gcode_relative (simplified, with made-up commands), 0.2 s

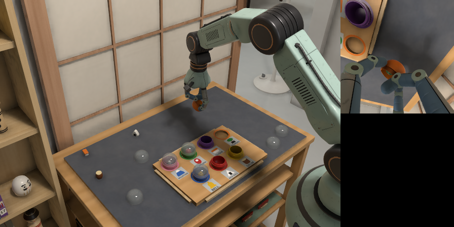R -42 -586 117, 2 -1 -100, -10 -99 1, 42, tips 0 -30 145, -16 -9 110, -31 22 147. Base. Camera 727 209 861, -51 -63 -58, -78 63 0

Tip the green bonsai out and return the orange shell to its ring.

G91 G1 X3.5 Y-11.5 Z3.4 A-2.8 B-3.8 C6.0 S26.5
